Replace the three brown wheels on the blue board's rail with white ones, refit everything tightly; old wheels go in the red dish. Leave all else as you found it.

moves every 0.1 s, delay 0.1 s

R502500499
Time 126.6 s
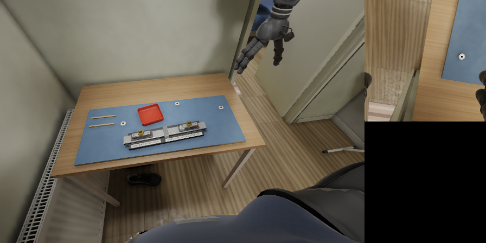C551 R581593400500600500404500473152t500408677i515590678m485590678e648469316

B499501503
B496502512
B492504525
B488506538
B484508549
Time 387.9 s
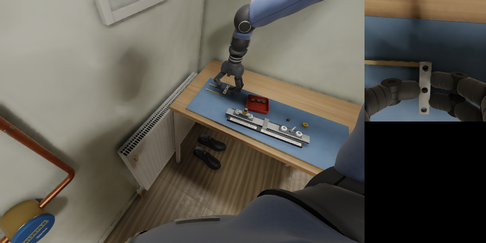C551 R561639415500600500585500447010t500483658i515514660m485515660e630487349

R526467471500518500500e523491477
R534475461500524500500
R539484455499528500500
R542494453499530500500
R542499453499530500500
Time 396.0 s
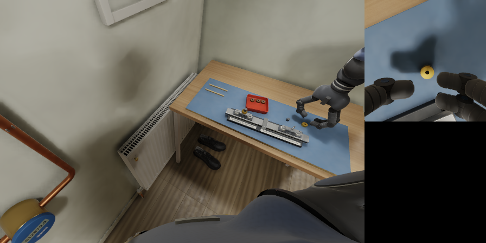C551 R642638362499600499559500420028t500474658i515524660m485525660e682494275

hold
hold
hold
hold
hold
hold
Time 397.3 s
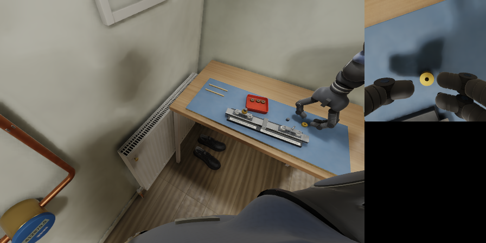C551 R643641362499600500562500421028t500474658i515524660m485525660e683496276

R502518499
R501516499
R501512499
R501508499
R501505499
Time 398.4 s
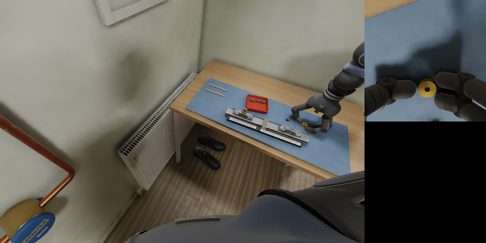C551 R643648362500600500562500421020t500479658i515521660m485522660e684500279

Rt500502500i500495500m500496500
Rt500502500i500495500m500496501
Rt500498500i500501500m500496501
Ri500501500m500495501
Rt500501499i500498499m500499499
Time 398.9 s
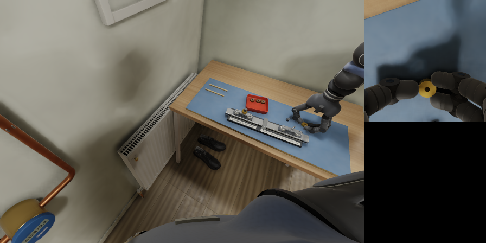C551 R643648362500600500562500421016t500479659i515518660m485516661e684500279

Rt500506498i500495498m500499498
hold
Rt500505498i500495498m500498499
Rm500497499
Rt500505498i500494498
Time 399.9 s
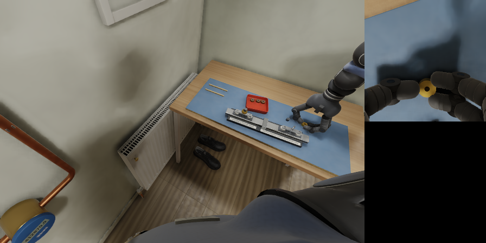C551 R643648362500600500562500421012t500481658i515516661m485515659e683500279

R501484499500499500500
R498472497500494500500
R493464494500487501500
R486462491500475501500
R480467487500464500500t500506497i500493497
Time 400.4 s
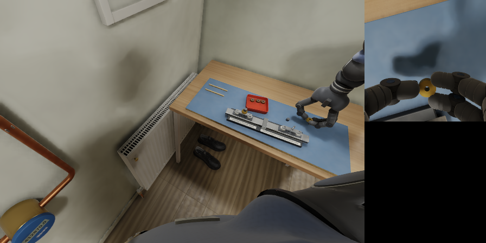C551 R639632360500600500576500435012t500481658i515516661m485515659e680489273

R475477485499456500500
R473488484499453500500t500507496i500492496m500496498
R472496483499451500500
R473500482499451501500t500508496i500491496m500495498
R474501484499454501500
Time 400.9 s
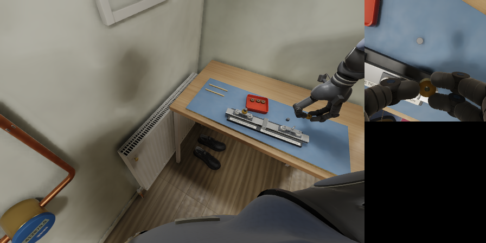C551 R626625353501600500600499506011t500482658i515516660m485515659e676480272

R477501486500458501500
R483501489500469501500e496499515
R490501492500481501500
R497501496500491501500
Rt500506497i500492496m500497499
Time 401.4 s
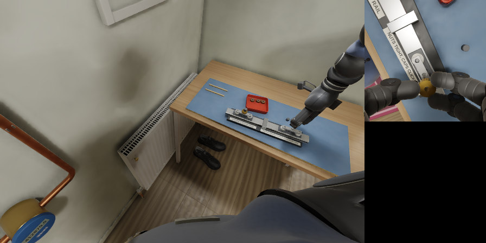C551 R617625347500600500580500560011t500482658i515516660m485514659e674478273

R502501499t500505498i500493497m500498500
Rm500498499
R501502499
R502506499499499500500
R502511499499498500500
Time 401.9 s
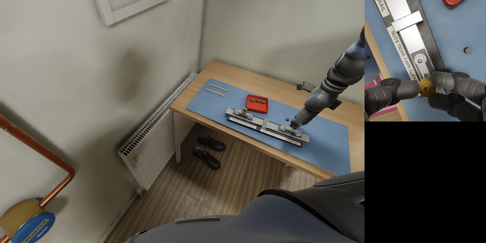C551 R616625347500600500580500560011t500481659i515516660m485515660e675479273

R502514499500498500500
R501513499
R501510498500499500500
R501506498
R502503499
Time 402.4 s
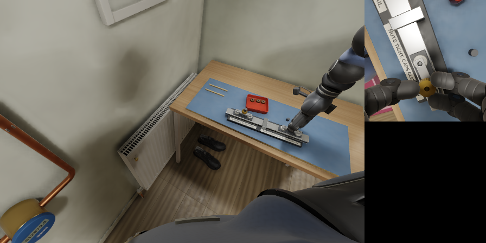C551 R616631347500600499578501563011t500481659i515516660m485515660e676483277

hold
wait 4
R502500499
hold
hold
hold
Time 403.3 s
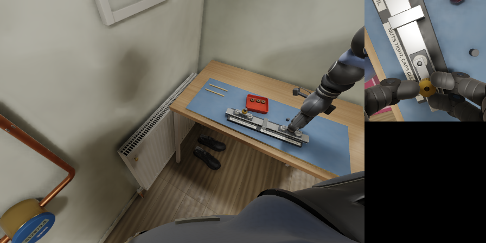C551 R617631347500600499578501563011t500481659i515516660m485515660e676482277

R502504499
R501508499
R501509499500501500500
R502508499
R502506499
R501504499
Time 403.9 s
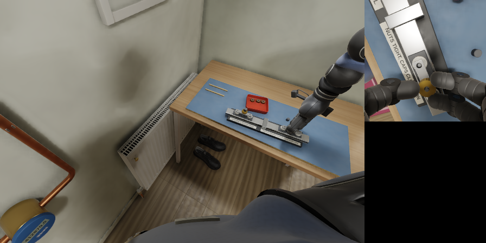C551 R617634347500600499579501562011t500481659i515516660m485515660e677485278

hold
Rt500506497
Rm500498499
hold
R502502499501502500500
R501502499501512500500t500507497i500492496m500497499
R501502500500523500500
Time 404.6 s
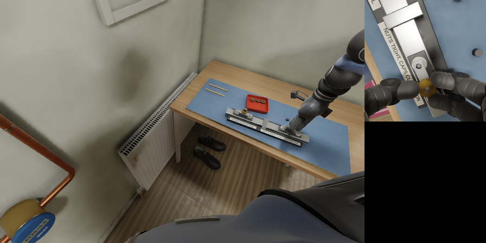C551 R617635347500600500583500556011t500482658i515516660m485515660e677485278

R501502500500535500500t500508496i500491495m500496498
R502501500500544500500t500509495i500490495m500494498
R502501500500548500500
R502502500500549500500m500495498e502509512
R502502500500550500500
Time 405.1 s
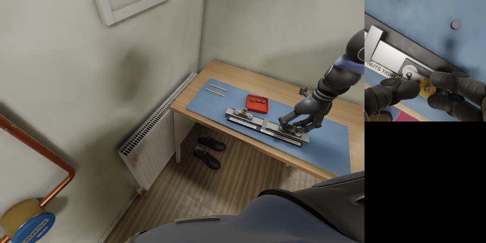C551 R616635347500600499598500483010t500482658i515515660m485514660e678488278

R502501500500550500500
R502502500500550500500
R503502500500550500500
R503501499500550500500
R503501499500549500500e502509510
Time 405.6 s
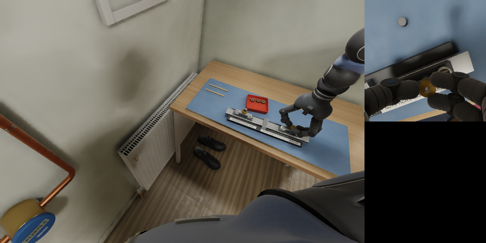C551 R617635348500600499537499407010t500482658i515515660m485514660e680490278

R503502499500550500500
R503502499500550500500
R503501499501550500500
R503501498500550499500
R503502498500550500500
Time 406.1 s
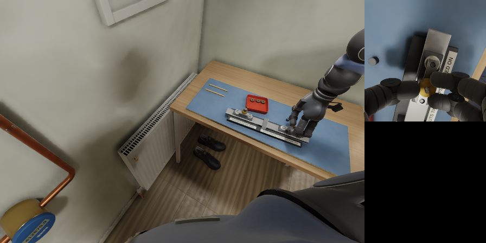C551 R617635348500600500457500410010t500482658i515515660m485514660e681493277

R502502498500550500500e502510510
R502501498500550500500
R502502498500549500500
R502502497500550500500
R502501497500549500500
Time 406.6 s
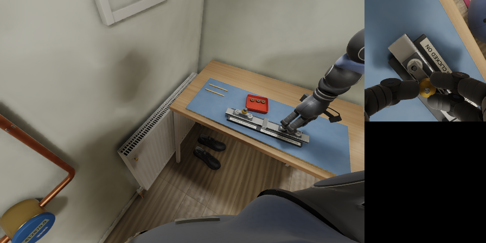C551 R617635348500600499401500489010t500482658i515515660m485514660e682494276

R502502497500548500500
R501502497500548500500e502510511
R501501498500548500500
R501501498500547500500
R501502498501547500500
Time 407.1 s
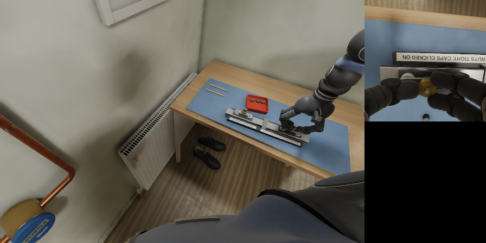C551 R617635347500600499422501562010t500482658i515515660m485514660e683496275

R501502498501548500500
R500501498500547500500
R500502498500547500500
R500502499500547500500
R500501499500546500500t500507497i500492496m500496498e503511511
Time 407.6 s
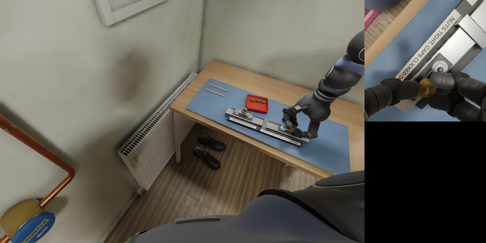C551 R617635347500600499498501600010t500482658i515515660m485514660e684498275

R501502499500540500500t500502499i500497499m500499499
R501502499500531500500t500499500i500501500m500501500
R501501499500517500500t500498500i500502500m500502500
Rt500497500i500503500m500503500
Rt500496500i500504500m500504500
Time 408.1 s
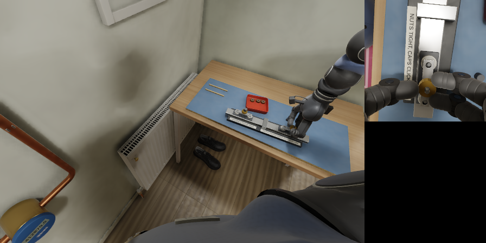C551 R617635347500600499543501590017t500479658i515518660m485517660e684499275

Rt500494500i500508500m500509500
Rt500496500i500506500
R502501499500498500500t500498500m500504500
R502501499500489500500i500501500
R502501499500476500500
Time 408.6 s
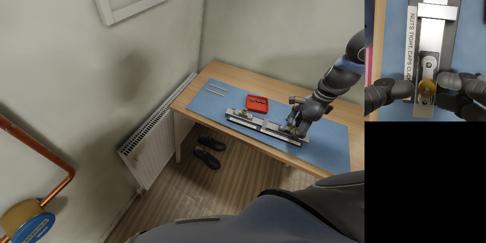C551 R617635347500600499537501593028t500474658i515525660m485524660e684499275

R502501499500464501500
R502501499500456501500
R503501499500453500500
R503501499500452500500
R502501500500452500500e500503511
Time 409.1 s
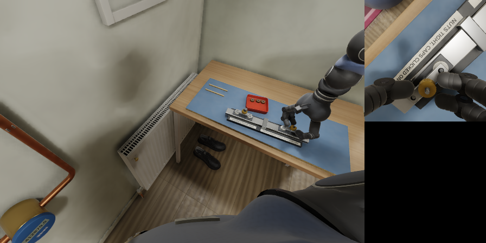C551 R617635347500600499461501592028t500474658i515525660m485524660e683497275

R502501500500452500500
R502501499500452500500
R502501500500452501500
R502501500500452501500
R502501500500452500500
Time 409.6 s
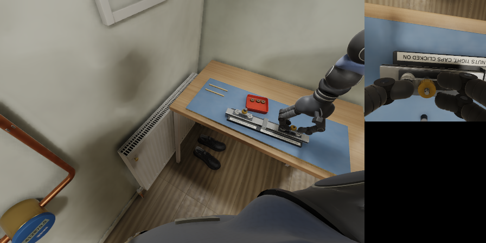C551 R617635347500600499404500528028t500474658i515525660m485524660e683495275

R502501500500452500500
R501500500500452500500e498502513
R501500500500452500500
R502501499500452500500
R502501499500453500500
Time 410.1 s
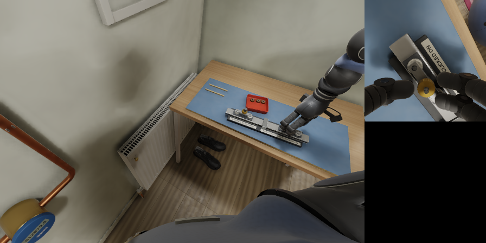C551 R617635348500600499423500436028t500474658i515525660m485524660e681493276

R501501500500452500500
R500501500500452501500
R500501500500452501500
R501501499500452500500
R501501499500452500500e498500513
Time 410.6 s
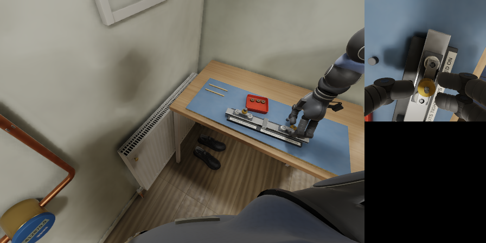C551 R617635348500600499501499400028t500474658i515525660m485524660e680492277

R501501499500452500500
R501500499500452500500
R501501498500452501500
R501501498500452501500
R501501498500452500500
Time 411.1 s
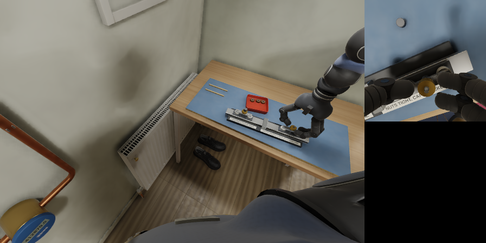C551 R616635348500600499578500438028t500474658i515525660m485524660e679489278

R501500499500453500500
R502501499500452500500
R502501498500452501500e497499511
R502501498500452501500
R501500498500452500500
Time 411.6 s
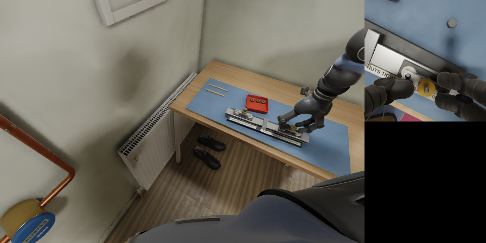C551 R617635347500600499598500521028t500474658i515525660m485524660e678487278

R501501499500454500500t500505500i500495500m500495500
R502501499500461500500
R503501498500471500500t500505500i500495500m500495500
R502501498500485500500t500503500i500495500m500495500
Rt500502500i500495500m500495500
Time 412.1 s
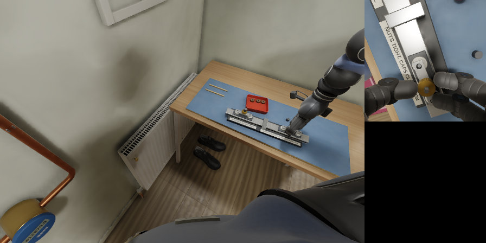C551 R617635347501600499575500567017t500479658i515519660m485519660e677485279

Rt500498500i500495500m500495500
R502501499500500501500t500499500i500499500m500499500
Rt500503498i500497498m500498498
Rt500508496i500495496m500495497
hold
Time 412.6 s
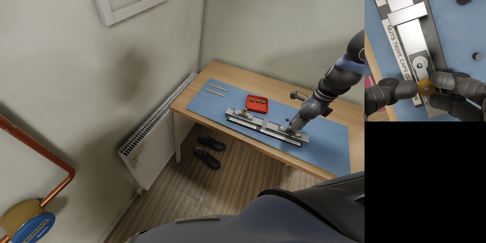C551 R617635347500600499574501567012t500481657i515516660m485515659e677485278

Rt500506498i500494497m500495498
R501500500500508500500
R501500500500520500500i500493497m500494498
R501501500501533500500t500506498
R501501500501542500500t500507497i500492496m500493497
R501501500500547500500t500508496i500491495m500492496e501508511
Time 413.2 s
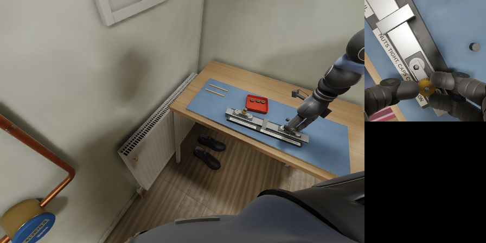C551 R616635347500600500593500537012t500482658i515516660m485515660e678487278

R501501500500549500500
R501501500500548500500t500508496m500491496
R502501500500548500500
R502501500500548500500
R502501500501549500500
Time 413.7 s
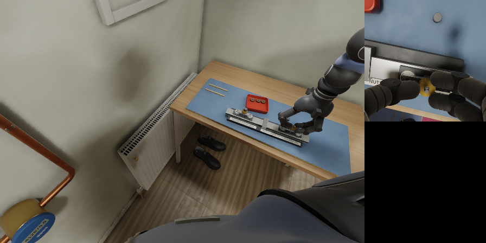C551 R616634348500600499583500444011t500482658i515515660m485515660e679489278

R502501500501548500500
R502501500500548500500e502509512
R503501500500548500500
R503501499500548499500
R503501499500548499500
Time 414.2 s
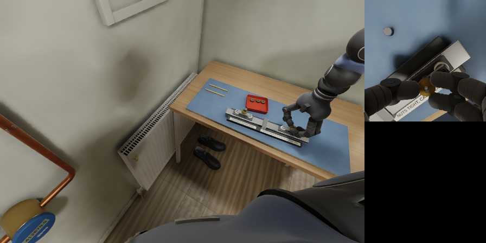C551 R617635348500600499517500402011t500482658i515515660m485515660e680491277

R503501499500548500500
R503501499500548500500
R503501498500548500500
R502501498500548500500e501509510
R502501498500548500500
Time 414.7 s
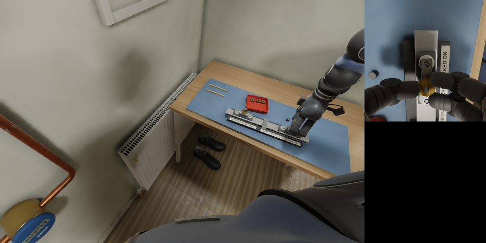C551 R617634348500600500429499430011t500482658i515515660m485515660e681493276

R502501498500548500500
R502501498500548500500
R502501498500548500500
R502501498500548500500
R502501498499548500500
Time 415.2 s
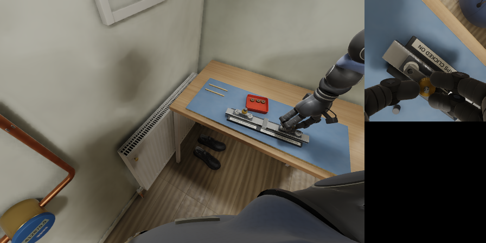C551 R617634348500600500400500502011t500482658i515515660m485515660e682494275

R501501498499548500500e503510512
R501501498500548500500
R501501498500548500500
R501501498500548500500
R501501498500548500500
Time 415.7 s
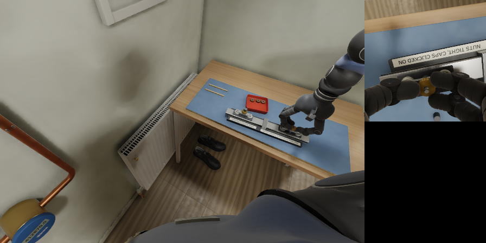C551 R617635347500600499439500579011t500482658i515515660m485515660e683496275

R500501498500548500500
R500501498500548500500
R500501499500547500500t500507497i500492496m500493497e503510511
R500501499500541501500t500502499i500497499m500497499
R501501499500532501500t500499500i500501500m500501500
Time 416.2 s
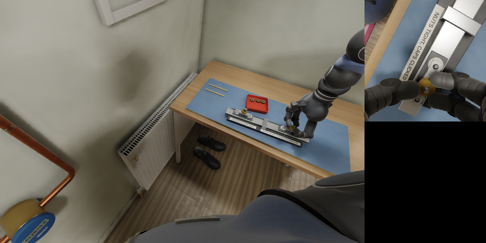C551 R617635347500600499527501596011t500482658i515515661m485515660e684498275

R501501499500519500500t500498500i500502500m500502500
Rt500497500i500503500m500503500
R501501499501501500500t500496500i500504500m500504500
R502501499t500493500i500508499m500508500
Rt500496500i500506499m500506500
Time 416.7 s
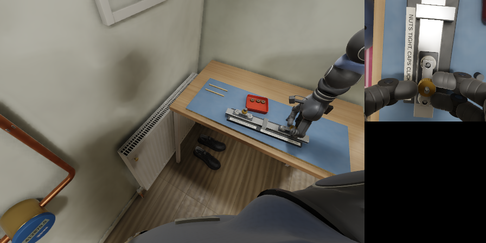C551 R617635347500600500544500590022t500476658i515521661m485520660e684498275

hold
R501501499500498500500t500500501i500501500
R501501499500489500500
R502501499500477500500
R502501499500465500500
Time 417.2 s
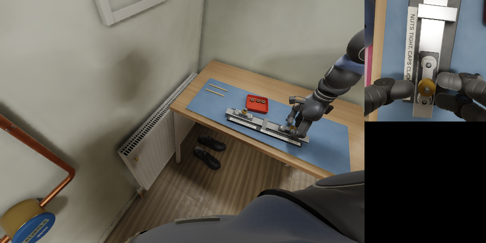C551 R617635347500600500528500596028t500474659i515524660m485524660e684498275

R502501499500457500500
R503501499500453500500
R503501499499451500500
R502501499499452500500
R502502500500452501500e498503512
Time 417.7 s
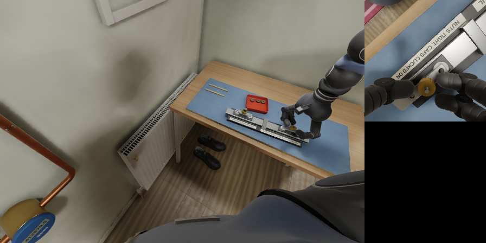C551 R617634347500600499455501589028t500474659i515524660m485524660e683497275

R503502500500452501500
R502501499500452500500
R502500500500451500500
R502501500500452500500
R502501500500452500500
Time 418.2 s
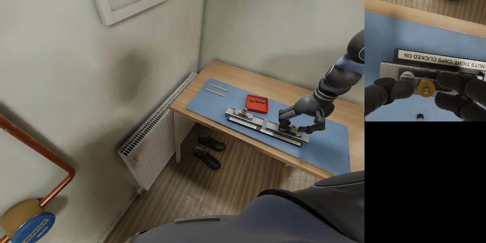C551 R617634348500600499402500520028t500474659i515524660m485524660e682494276

R502501499500452500500
R502501499500452500500
R501501500500453500500
R501501500500452500500
R501501500500451501500e498502512
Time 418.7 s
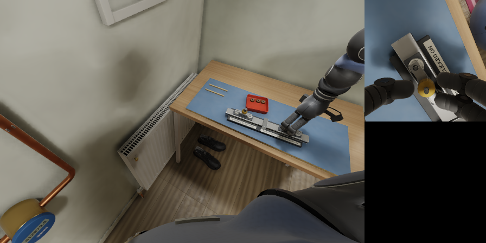C551 R617635348500600499422500438028t500474659i515524660m485524660e681493277

R501501500500452501500
R501501499500452500500
R501501499500452500500
R501501499500452500500
R501501499500452500500
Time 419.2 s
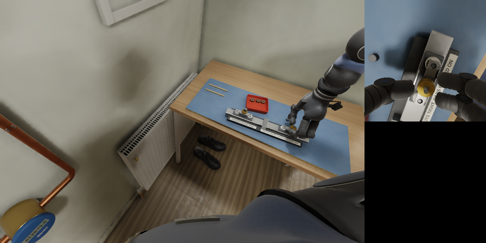C551 R617635348500600499499499400028t500474659i515524660m485524660e680491277

R501501499500452501500
R501501499500451501500
R501501499500451500500e498499512
R500500498500452500500
R501501498500452500500
